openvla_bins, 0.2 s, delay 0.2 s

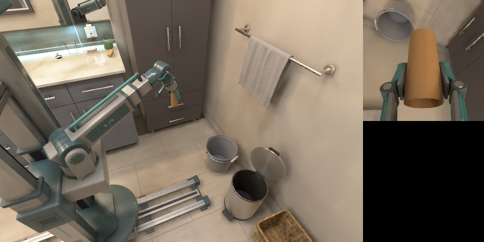R -39 -152 1122, 25 48 84, -75 -45 48, 42. Base. Camera 1559, 0 -73 -69

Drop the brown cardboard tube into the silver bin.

158 158 130 129 137 135 97 128 128 128
